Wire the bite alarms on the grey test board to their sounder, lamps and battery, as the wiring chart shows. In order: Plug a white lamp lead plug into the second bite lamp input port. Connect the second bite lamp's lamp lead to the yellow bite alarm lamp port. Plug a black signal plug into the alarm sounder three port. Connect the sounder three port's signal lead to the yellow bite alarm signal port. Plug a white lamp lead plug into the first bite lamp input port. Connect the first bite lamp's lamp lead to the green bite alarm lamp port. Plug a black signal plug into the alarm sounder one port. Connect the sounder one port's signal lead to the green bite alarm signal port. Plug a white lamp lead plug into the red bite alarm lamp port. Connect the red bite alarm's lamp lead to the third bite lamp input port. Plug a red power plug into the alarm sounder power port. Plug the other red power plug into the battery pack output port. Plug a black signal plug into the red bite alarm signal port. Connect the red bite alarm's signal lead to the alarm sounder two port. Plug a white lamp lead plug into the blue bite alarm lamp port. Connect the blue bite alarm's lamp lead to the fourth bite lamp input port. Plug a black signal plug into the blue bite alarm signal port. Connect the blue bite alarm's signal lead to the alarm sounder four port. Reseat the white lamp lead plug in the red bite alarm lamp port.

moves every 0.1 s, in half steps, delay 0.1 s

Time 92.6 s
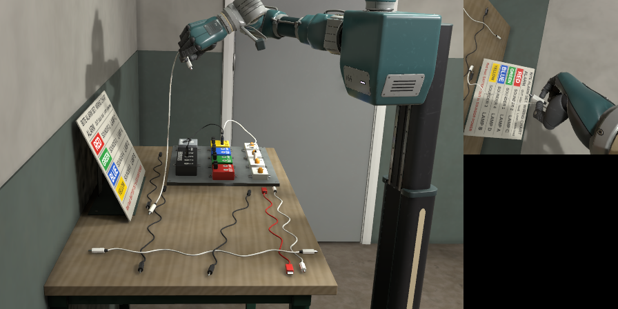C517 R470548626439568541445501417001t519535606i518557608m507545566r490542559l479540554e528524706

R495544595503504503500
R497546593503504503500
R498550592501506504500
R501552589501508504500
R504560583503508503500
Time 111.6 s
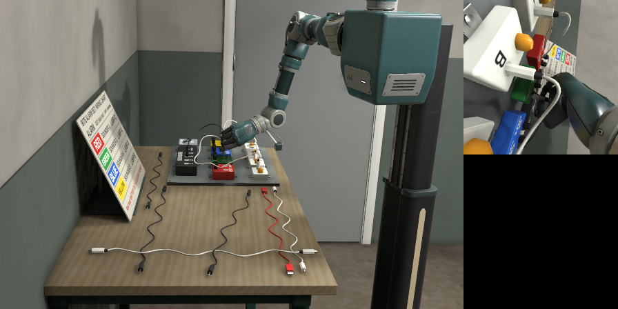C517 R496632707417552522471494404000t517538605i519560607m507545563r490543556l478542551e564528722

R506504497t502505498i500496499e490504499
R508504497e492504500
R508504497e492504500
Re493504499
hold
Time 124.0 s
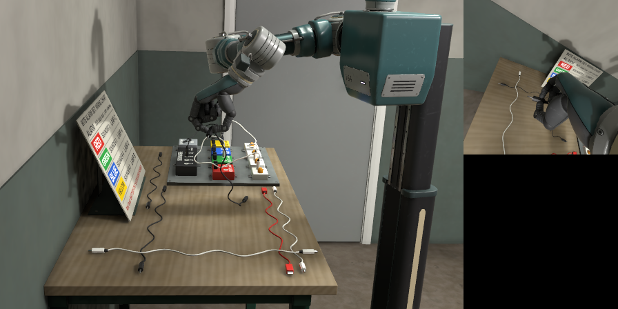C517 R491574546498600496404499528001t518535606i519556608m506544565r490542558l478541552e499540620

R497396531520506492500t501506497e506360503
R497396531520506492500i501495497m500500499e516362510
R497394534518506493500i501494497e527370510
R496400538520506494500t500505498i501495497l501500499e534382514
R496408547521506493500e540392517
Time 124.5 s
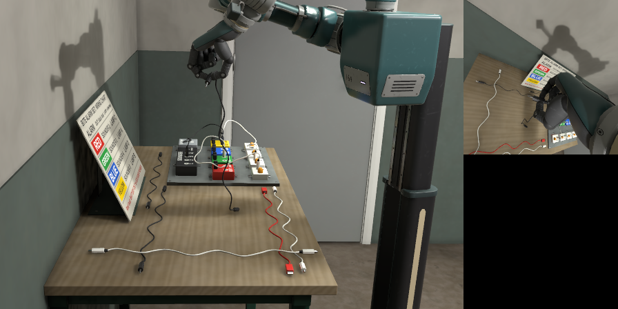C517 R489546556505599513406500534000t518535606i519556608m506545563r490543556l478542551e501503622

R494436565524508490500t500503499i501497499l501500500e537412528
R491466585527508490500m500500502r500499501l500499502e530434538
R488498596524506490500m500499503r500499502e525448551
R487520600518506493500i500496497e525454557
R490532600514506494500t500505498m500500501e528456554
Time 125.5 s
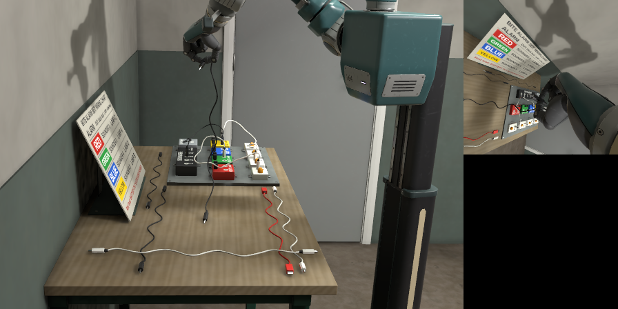C517 R484548608521587544410500543001t518535606i518556608m506545563r490543556l478542551e515474651

R493548592510504496500t500505498
R494550590511504494500t500504498i501496498
R494552588513502496500t500505498
R494554588513502496500t500504498
R494558588511504494500i501495497
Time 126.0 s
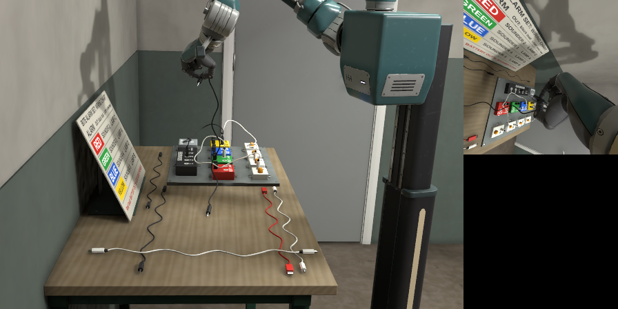C517 R482561632526582551411500546001t518535606i519556608m506545563r490543556l478542551e514480664

R495560586511504494500i500496497l500500501
R495564583514504494500t500505498i500495497
R497568579517506492500t500505497i501495497e487560535
R497574574518506490500t500506497i501494497l501500500e483570531
R495578572520506492500e483574528
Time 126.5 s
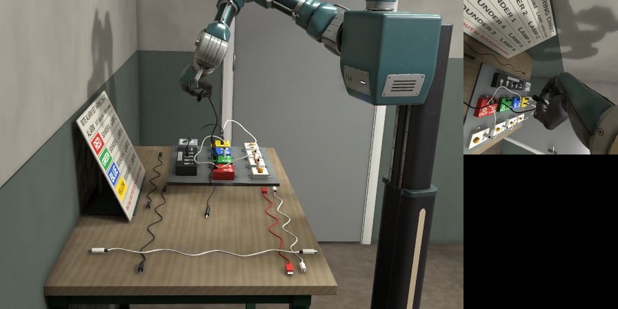C517 R481578655535572559413501550001t518535606i518556608m506545563r490543556l478542552e512493676

R497580568520506492500e484580524
R500584565518506490500e486582517
R500588559518504490500e489586514
R498590555517504489500e490584507
R493594547514504492500e489586494
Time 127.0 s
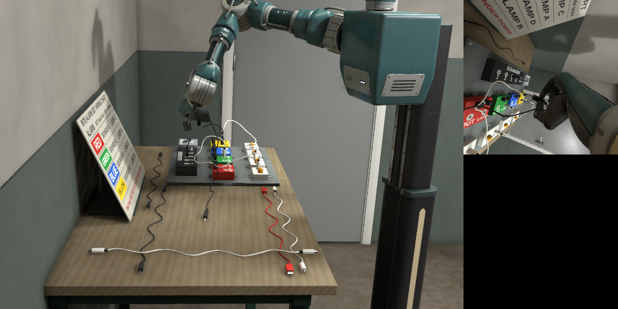C517 R480604676547555569417501555001t518535606i518556608m506545563r490543556l478542551e507519681

R486594537510502496500
R474580523506502497500e493576484
R463560511504500499500e494566480
R466542506e493542476
R472528500e493526479
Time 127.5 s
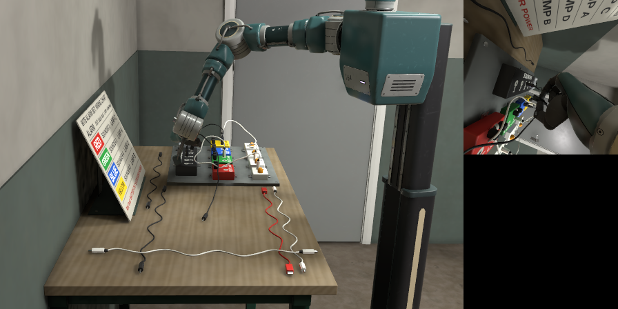C517 R473623683550548572418500557001t518535606i518556608m506545563r490543556l478542551e505537676

R484514499499500501500
R497504497t500504498i501495497
Rt500502499i501497498m500500501
Rm500500502r500499502l500499501
Rm500499503l500499502
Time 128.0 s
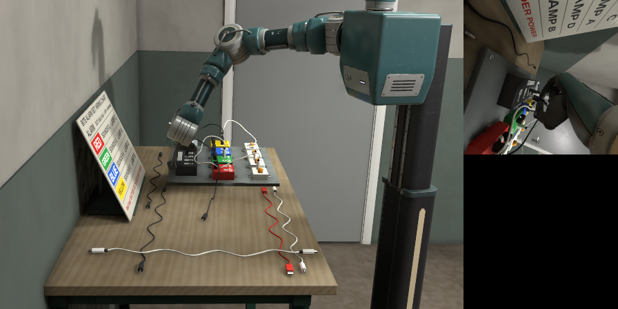C517 R470626683550549572418500557001t518535606i519556608m506545564r490543556l478542551e504539674

Rt500503499r500499502
hold
hold
hold
hold
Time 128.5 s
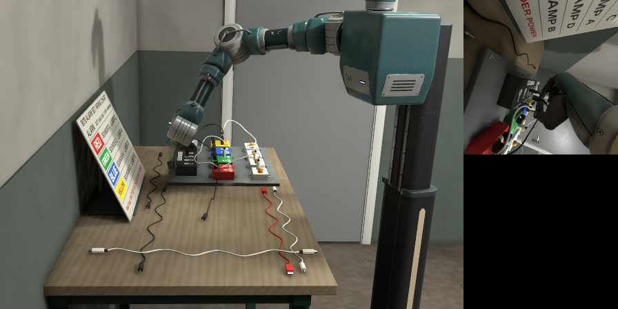C517 R470625683550549572418500557000t518535606i519556608m506544566r490542559l478541553e504539674

R503496500
hold
hold
hold
hold
hold
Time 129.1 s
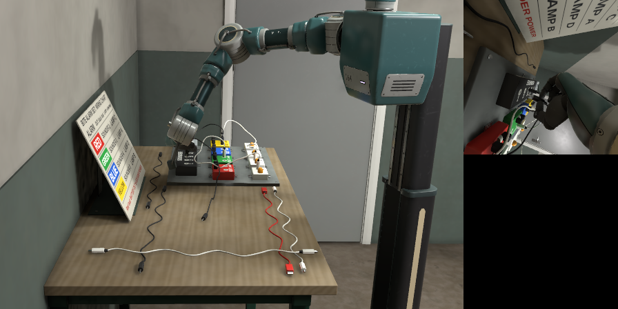C517 R470625683550549572418500557000t518535606i519556608m506544566r490542559l478541553e504538675

hold
R506506503500500503500
R508514509e506518506
R507518507500498503500e507524507
R504518501e504524501
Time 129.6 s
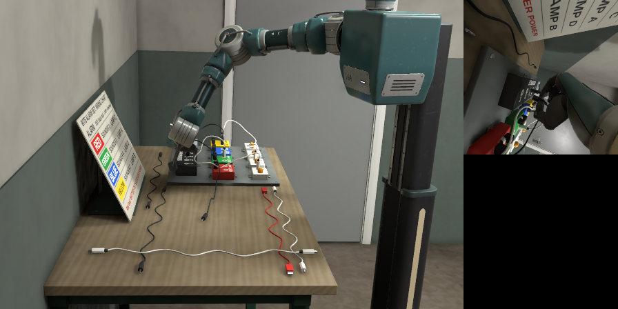C517 R471627684549549572418499557000t518535606i519556608m506544566r490542559l478541553e505540676

R501512499e503518500
R501506499e501510499
R501504499e499506496
R503506497
R501502496
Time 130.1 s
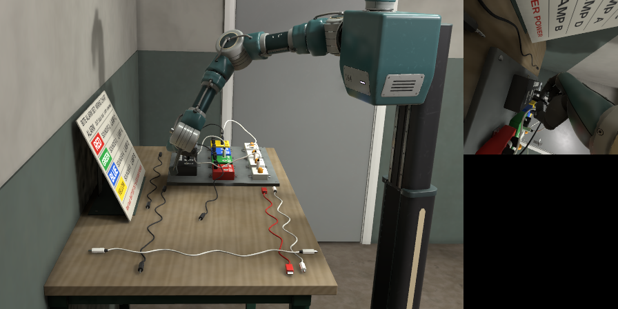C517 R471631684548550572417498556000t518535606i519557608m506544566r490542559l478541553e506544676

R499500493
R497500492t501503499m500500501r500500501
R497500492t501504498i500496498
R497500492m500501499r500500499l501500499
R497500492t502505498i501495497m500501498r499501498
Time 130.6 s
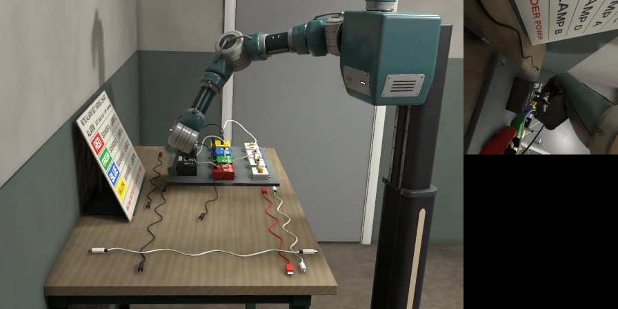C517 R470631682548550572417498556001t517535606i518557608m506544566r490542559l478541553e505544674

R500500494t502503499i501497498
hold
Rm500499501r500500501
Rr500499501l500500501
Rt501505498i501495498
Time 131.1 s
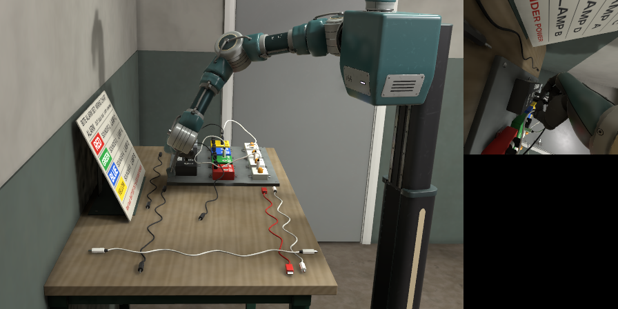C517 R469631682548550572417498556001t518535606i519557608m506544565r490542558l479541552e505544673

R503504497t501511494i501490494
R504508496t502518489i503484489
R504510496t503524484i505479484m500501499r500501499l500500499
R504510499t504524484i505478483m500501498r500501498l500501498
R504510499
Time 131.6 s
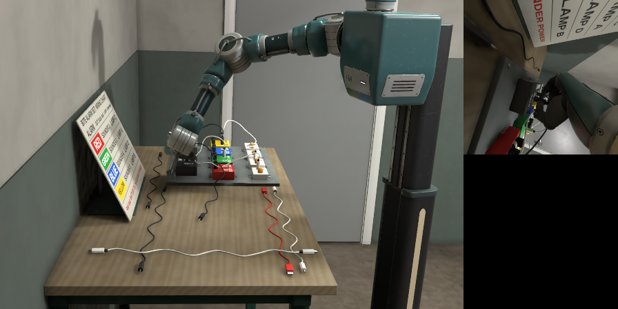C517 R470632681548550572417498556000t517535606i519557608m506544565r490542558l478541553e505545673

R506514497t504524483i505477483m500500498r500501498
R506516497
R506518497
R506520497
R507518496
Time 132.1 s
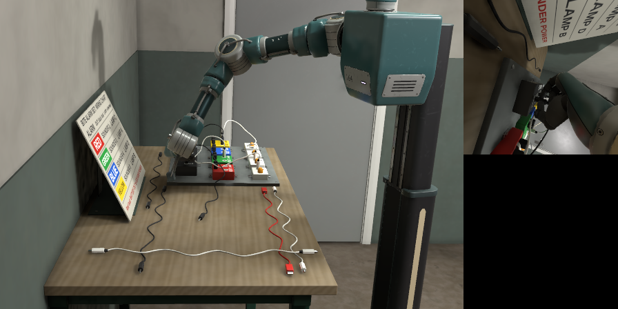C517 R469634682548550572418498556000t516536606i518557609m506545563r490543556l478542551e505547672

hold
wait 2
R507508499
R506504500500500497500
R506502500
R504498501t504518489i504481487
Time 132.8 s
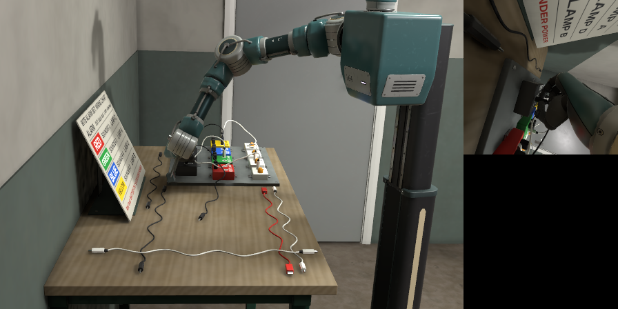C517 R469635681548549572418498557000t515536606i518557609m506545563r490543556l478542551e505548671

Rt501507497i501493496
Rt500499500i500501500
hold
Rt500498500i500502500
Rt500497500i500503500
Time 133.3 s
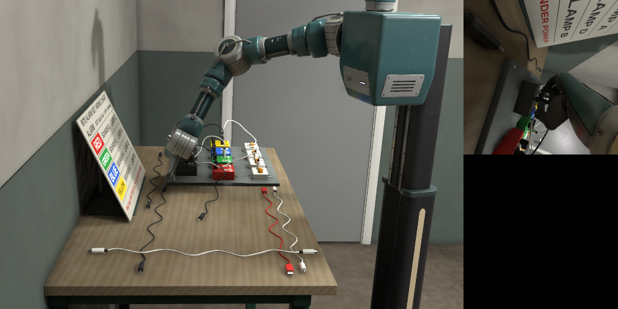C517 R470635682549549572418498557001t515535606i518559609m506545563r490543556l478542551e505547672

Rt500493502i499507500m500500502r500499501l500499501
Rt501493501i499507499m500499506r500500503l500500503
Rt501496500i499504499m500500506r500499504l501498505
Rt502499499m500500506r500497505l501499503
R500496497t501501500m500500505r500497504l501498504
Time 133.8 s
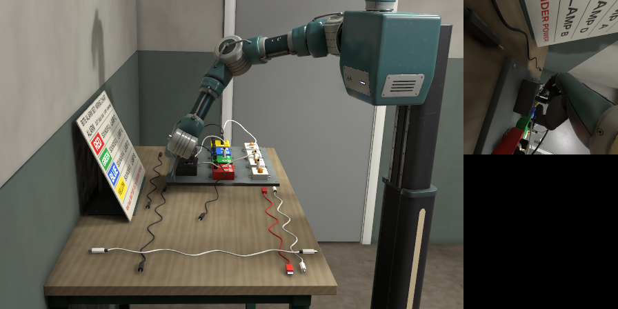C517 R470635682549549572418498557012t516528606i517566608m506544569r490541561l478540555e505547672

R497480492m500499504r500499504
R493462487m500500503r500501503l501499503
R497446483496500501500i500499500r500500502e496462510
R504434476492498503500m500500501r500500502
R516430453477494511500l500500501
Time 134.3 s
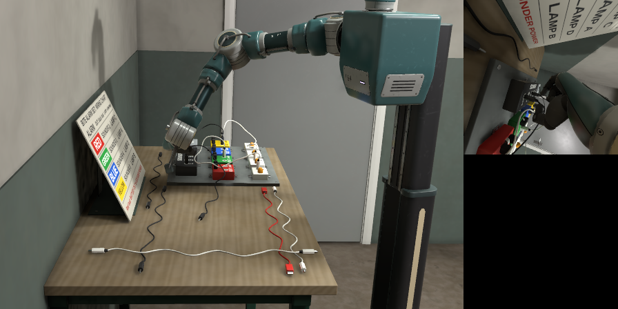C517 R468624678547552571417499556010t517529606i517565608m506544574r490540565l479539559e505539675

R527434431465490521500
R533448414455488525500i500499500
R534464404449488528500e527472547
R536476400446488528500e525484540
R536484400446486525500e524498533
